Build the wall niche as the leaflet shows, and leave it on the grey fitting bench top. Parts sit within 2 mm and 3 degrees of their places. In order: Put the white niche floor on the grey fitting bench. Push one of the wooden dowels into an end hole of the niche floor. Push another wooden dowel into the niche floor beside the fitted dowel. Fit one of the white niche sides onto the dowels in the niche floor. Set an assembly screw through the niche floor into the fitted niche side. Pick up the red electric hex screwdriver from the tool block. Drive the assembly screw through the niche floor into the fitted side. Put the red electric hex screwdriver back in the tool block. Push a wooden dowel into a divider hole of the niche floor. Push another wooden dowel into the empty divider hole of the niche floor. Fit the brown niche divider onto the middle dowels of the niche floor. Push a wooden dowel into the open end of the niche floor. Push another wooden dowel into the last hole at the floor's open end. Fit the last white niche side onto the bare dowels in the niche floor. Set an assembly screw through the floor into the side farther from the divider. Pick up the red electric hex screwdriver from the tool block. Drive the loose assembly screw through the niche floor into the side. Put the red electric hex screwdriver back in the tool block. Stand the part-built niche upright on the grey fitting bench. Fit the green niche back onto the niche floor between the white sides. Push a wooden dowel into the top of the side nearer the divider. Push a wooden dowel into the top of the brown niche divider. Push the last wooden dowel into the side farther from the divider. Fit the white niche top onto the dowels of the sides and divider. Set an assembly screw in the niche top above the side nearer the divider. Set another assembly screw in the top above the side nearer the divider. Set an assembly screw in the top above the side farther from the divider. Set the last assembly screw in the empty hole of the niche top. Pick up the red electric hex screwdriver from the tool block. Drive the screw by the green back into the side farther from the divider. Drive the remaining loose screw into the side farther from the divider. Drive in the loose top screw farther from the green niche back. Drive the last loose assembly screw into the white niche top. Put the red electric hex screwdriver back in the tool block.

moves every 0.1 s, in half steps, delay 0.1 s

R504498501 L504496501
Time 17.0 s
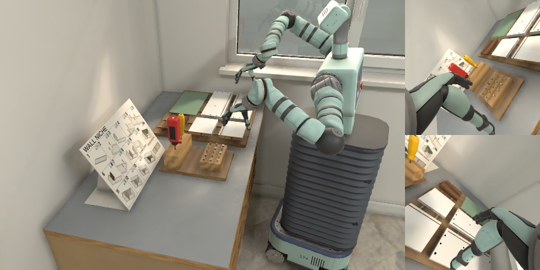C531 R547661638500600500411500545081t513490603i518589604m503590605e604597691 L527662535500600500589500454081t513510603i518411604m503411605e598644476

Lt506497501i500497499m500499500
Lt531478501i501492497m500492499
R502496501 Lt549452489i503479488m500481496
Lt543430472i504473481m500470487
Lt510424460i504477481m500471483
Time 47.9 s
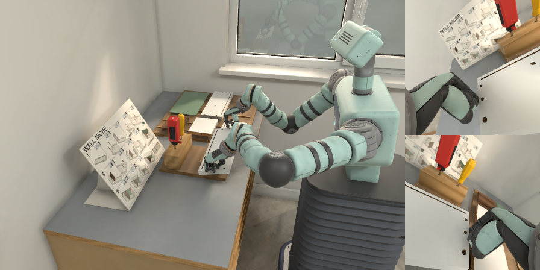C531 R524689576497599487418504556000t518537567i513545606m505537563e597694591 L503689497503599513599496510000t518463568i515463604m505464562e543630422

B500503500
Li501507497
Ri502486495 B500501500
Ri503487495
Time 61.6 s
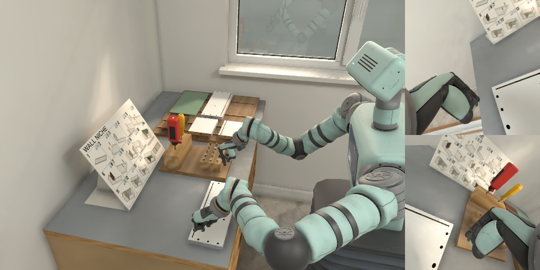C531 R516698521497599487417505555000t518537567i515540604m505537563e594694540 L494698434503599514599495510000t518463568i514459605m505464562e537635361

hold
hold
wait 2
R503498503 L503498503
L503498505
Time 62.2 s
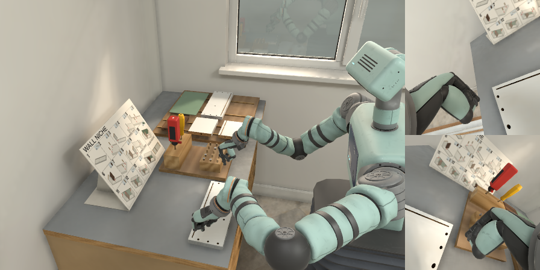C531 R516698521497599487417505555000t518537567i515540604m505537563e594694539 L494698434503599514599495510000t518463568i514459605m505464562e538634360

hold
L502496501
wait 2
Rt500500502i500503501
Rt499499514i499515503m500500509
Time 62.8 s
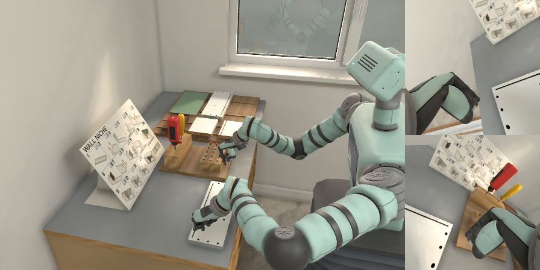C531 R516698521497599487417505555000t518537567i515540604m505537563e594694540 L494698434503599514599495510000t518463568i514459605m505464562e537634361

Rt497484532i500533503m499510527
Rt496461534i503540501m499535540
Rt496457523i505536498m500546533
Rt498468507i505524496m501539517
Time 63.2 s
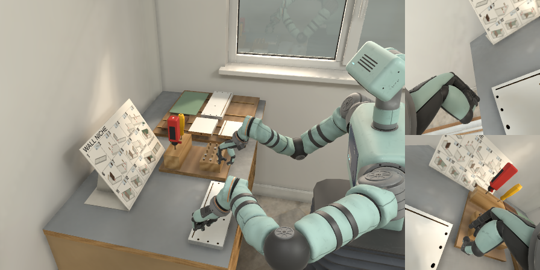C531 R516698521497599487417505555035t514515603i515572608m504555598e594694540 L494698434503599513599495510000t518463568i514459605m505464562e537634361

Rt499483498m501526502
Rm501512499
hold
hold
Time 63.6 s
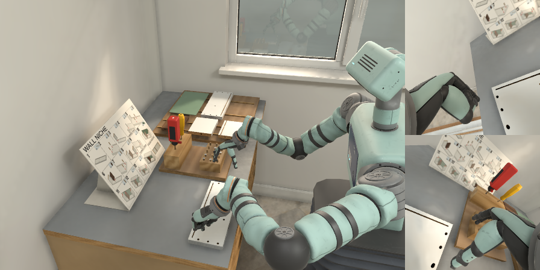C531 R516698521497599487417505555081t513491604i519589604m505589606e594694540 L494698434503599513599495510000t518463568i514459605m505464562e537634361

R500496506500494500500t500509501i501495501m500495500 L502484492499508502500
R496496514502486501500t500515501i501489501m500489500 L502468484498516501500
R495496519504478501500t500515501i500487501m500489500 L502452476495522503500
R494496523506472502500t500512500i500489500m500489500 L504442470495528503500
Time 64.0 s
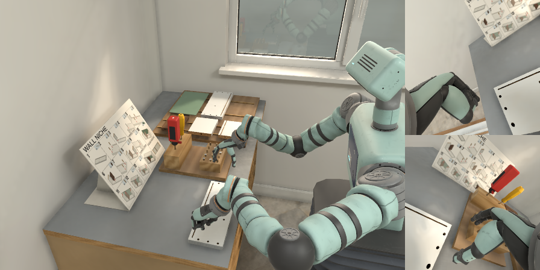C531 R515698523498599488413504549068t513500605i520581606m505582606e594693542 L494693432503599512600496502000t518463568i514459605m505464562e539632358

R493494527506470502500t500513500i500490500m500489500 L503436466495530503500
R490494529506468502500t500514500i500490500m500488500 L503432466495532503500
R490496529506468502500t500513500i500490500m500488500 L503432464495534503500
R490496529506468502500t500510500i500489500m500488500 L503432464495534505500
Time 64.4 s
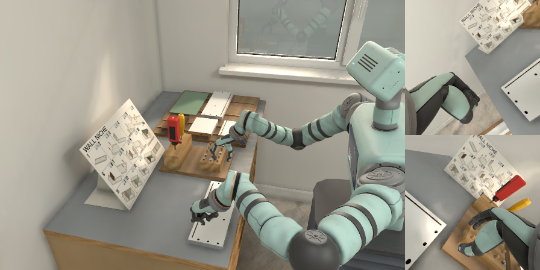C531 R512697529499600492404502527040t513516605i520568606m505568606e595689551 L494680424503600507598499478000t518463568i514459605m505464562e546624349

R490496529508468502500t500503500m500489500 L503432464493532504500
R490496529508468500500t500503500i500493500m500494500 L503434466493532502500
R493494527506470500500i500497499m500498499 L502440468495530503500
R494494523504474501500t500507499i500496499m500498499 L501448471495526503500
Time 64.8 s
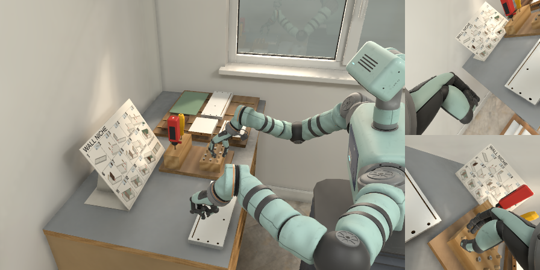C531 R510697535501600498400501503023t513522605i520558606m505557606e596685557 L494665416501600502589500455000t518463568i514459605m505464562e555617343

R496496515502482501500t500500499i500498500 L503460480496520501500
R497498510502490501500t500503499i500497500m500496500 L504472486498512501500
R500498506502496501500t500498500i500500501m500499500 L502486492499506502500
Rt500498501i500501500m500501500
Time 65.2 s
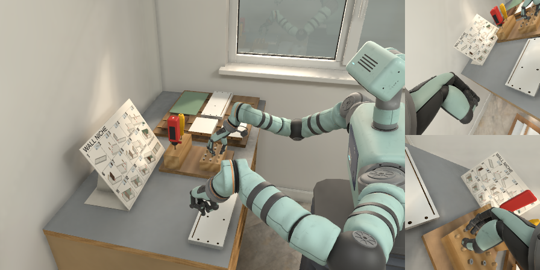C531 R509697539500600500400500491017t513525604i520554605m505554605e596683559 L494658411500600500583500444000t518463568i514459605m505464562e559614340

Ri500501500 L502496501
Rm500501500
hold
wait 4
R501506496
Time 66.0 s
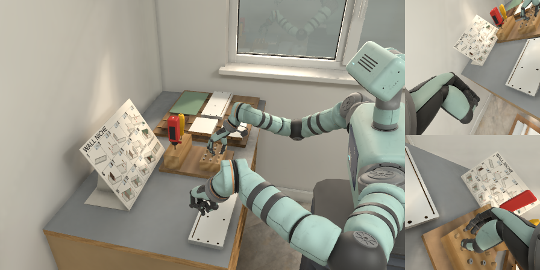C531 R509697539500600500400500491020t513523605i520555605m505556605e596683559 L494658411500600500582500443000t518463568i514459605m505464562e560614340

R502516492
R502522492
R502522492
R503518495
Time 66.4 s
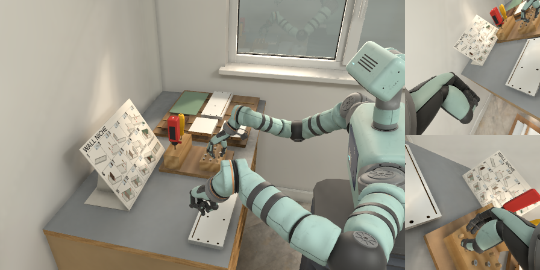C531 R509700537501600500400501491020t513523605i520555605m505556605e597684558 L494658411500600500582500443000t518463568i514459605m505464562e560614340

R502516499
R502508501
hold
hold
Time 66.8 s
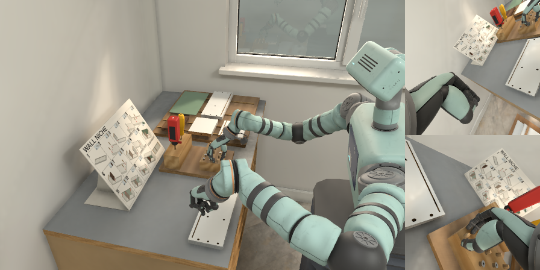C531 R509704537500600500400500491020t513523605i520555605m505555605e598686557 L494658411500600500582500443000t518463568i514459605m505464562e560614340

Rt500503500i500498500m500499501
Rt500506500i500495500m500496501
Rt500506500i500495500m500495500
Rt500506500i500494500m500494500
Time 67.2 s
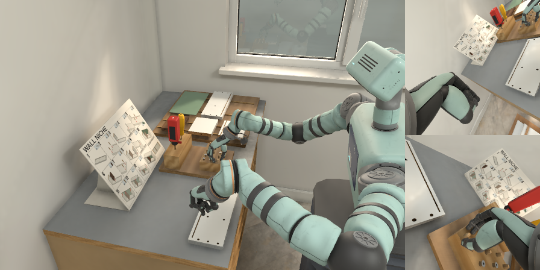C531 R509704537500600500400500491016t513525605i520554605m505554606e598686557 L494658411500600500582500443000t518463568i514459605m505464562e560614340

Rt500502499i500499499m500498499
Rt500506498i499497499m500497499
Rt500501500i500499500m500499500
Rt500504499i500497500m500498499
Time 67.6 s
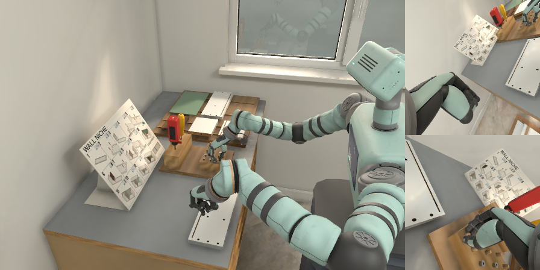C531 R509704537500600500400500491006t513531604i520549605m505549605e598686557 L494658411500600500582500443000t518463568i514459605m505464562e560614340

Rt501506498i500496499m500497499
hold
Rm500497499
hold
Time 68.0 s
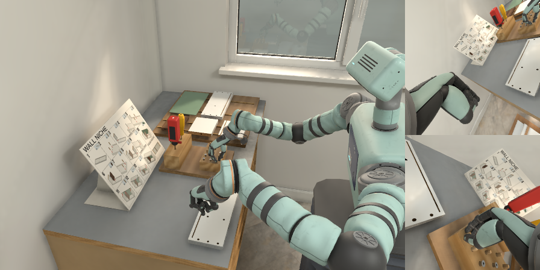C531 R509704537500600500400500491001t513534603i520546605m505547604e598686557 L494658411500600500582500443000t518463568i514459605m505464562e560614340

Rt500504499
R502486501
R502468501
R502454494500498500500
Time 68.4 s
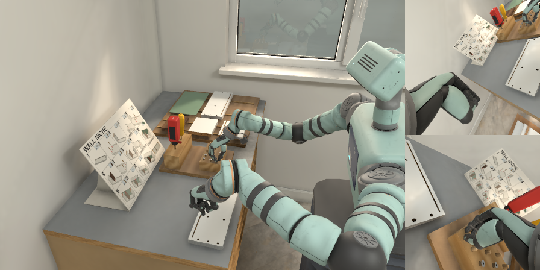C531 R509703537500600500400500491000t513534603i520546605m505547604e598685558 L494658411500600500582500443000t518463568i514459605m505464562e560614340

R498448483500496500500
R493462457500492500500
R485490424500488500500
R482510402500486500500
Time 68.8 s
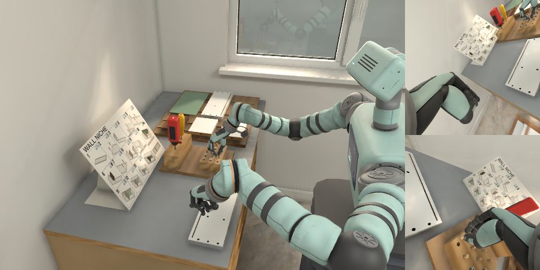C531 R508694532500600500401500487000t513534603i520546605m505547604e593682558 L494658411500600500582500443000t518463568i514459605m505464562e560614340

R481514398499484502500
R481514398498484501500
R481514400498484499500
R480514402500484500500
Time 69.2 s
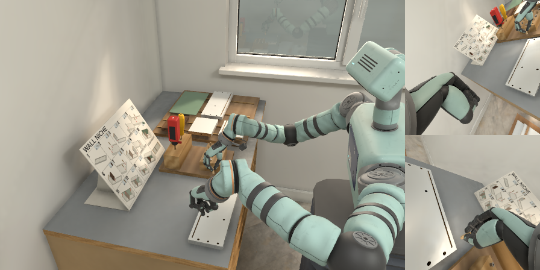C531 R503698509500600500403500476000t513534603i520546605m505547604e585683547 L494658411500600500582500443000t518463568i514459605m505464562e560614340

R483514400499484502500
R483514400499484502500
R482514402499484502500
R481512400498484501500e461470451
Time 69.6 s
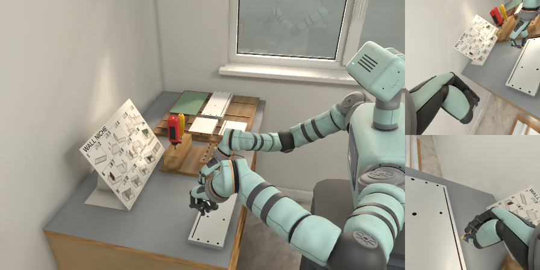C531 R498702487500600501407501464000t513534603i520546605m505547604e578682534 L494658411500600500583500443000t518463568i514459605m505464562e560614340

R481512400498484499500e456454462
R482514402498486499500e460460446
R482514404498486501500
R483512409499486502500
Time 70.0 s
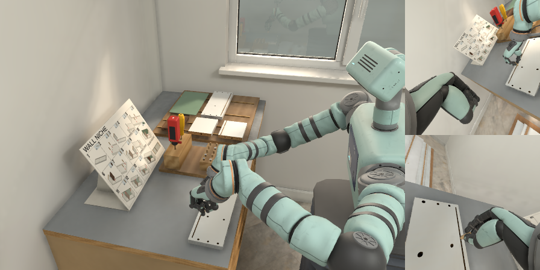C531 R494706464501600501412501453000t513534603i520546605m505547604e569674523 L494658411500600500583500443000t518463568i514459605m505464562e560614340

R485510415499486502500
R489508433498488501500e482460444
R493504457498492501500e484460465
R497500481e491474479
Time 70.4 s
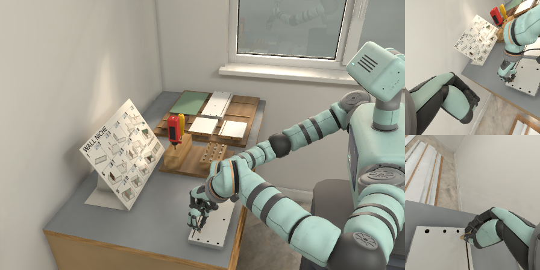C531 R490709445501600501417501444000t513534603i520546605m505547604e564667507 L494658411500600500583500443000t518463568i514459605m505464562e560614340

R502496494e497490489
Re499498496
hold
hold
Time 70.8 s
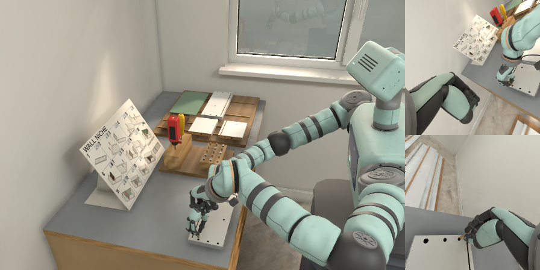C531 R489709442500600500418500443000t513534603i520546605m505547604e563664505 L494658411500600500582500443000t518463568i514459605m505464562e560614340

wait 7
R503496503
hold
hold
hold
R504502501501500498500
R501510502e496490491
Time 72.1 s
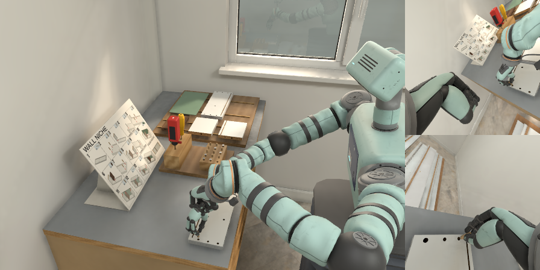C531 R489709443500600500418500443000t513534603i520546605m505547604e563664505 L494658411500600500582500443000t518463568i514459605m505464562e560614340

R501510502499500498500e495488495
R501506502e497492495
R503506503t499505498e497494495
R504506501e497494495
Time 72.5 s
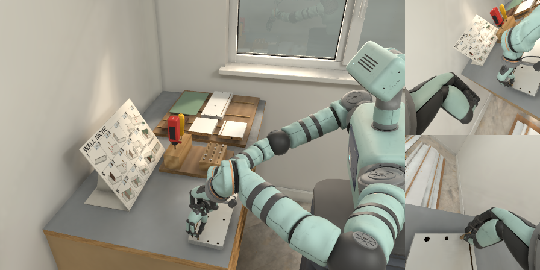C531 R489712443502600499418501443000t513534603i520546605m505547604e563663504 L494658411500600500582500443000t518463568i514459605m505464562e560614340

hold
Rt501504499
R504498501
Rt501505499
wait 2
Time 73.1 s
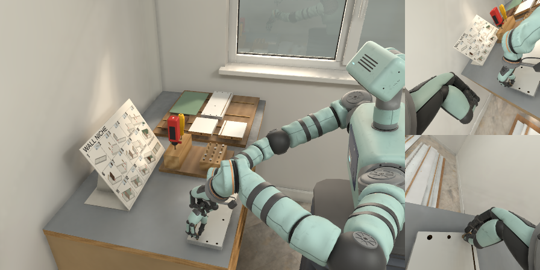C531 R489713443502600499418501443000t513534604i520546605m505547604e563662505 L494658411500600500582500443000t518463568i514459605m505464562e560614340

Rt500504499i499499500m500499500
Rt500498499i500503500m500503500
Rt500491501i500507501m500507501
Rt500489501i500508501m500508501
Ri500507501m500507501
Rm500503500
hold
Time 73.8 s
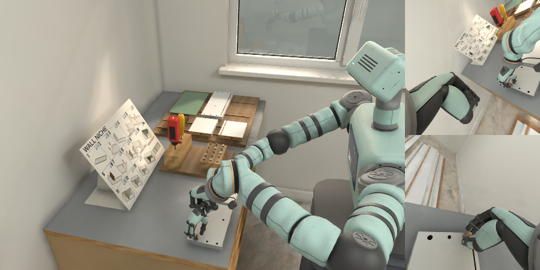C531 R489713442502600499418501443017t513525605i520554606m505555605e563662505 L494658411500600500582500443000t518463568i514459605m505464562e560614340

hold
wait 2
R504492501
R504482501501500502500
R503478503
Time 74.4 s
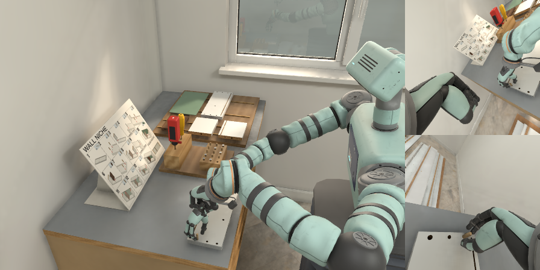C531 R489713443502600499418501443020t513523605i520556606m505555605e563662505 L494658411500600500582500443000t518463568i514459605m505464562e560614340

R503480503499500502500
R499484498499500502500
R489490493
R484496490e495474464
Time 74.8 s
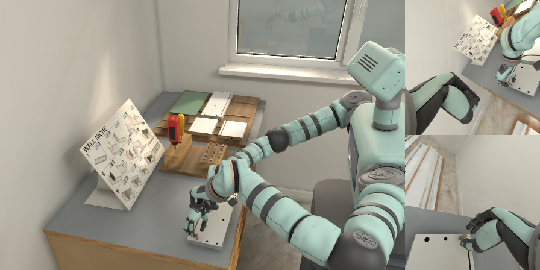C531 R488709442500600500418500443020t513523605i520556606m505555605e562661505 L494658411500600500582500443000t518463568i514459605m505464562e560614340

R484498490e496472462
R489500495e500480467
R498504499e502490478
R503508503e502496486
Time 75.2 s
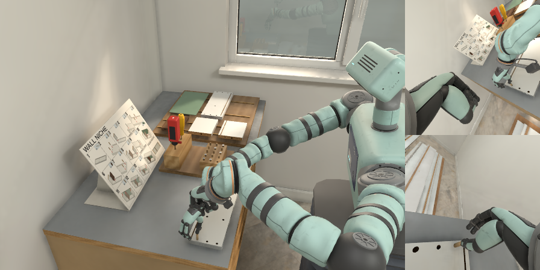C531 R484710440501600500418500443020t513523605i520556606m505555605e561656498 L494658411500600500583500443000t518463568i514459605m505464562e560614340

R505512503e503500490
R503516503t500501499e503502490
R504518501t499500500e503504488
R503520503e503504488
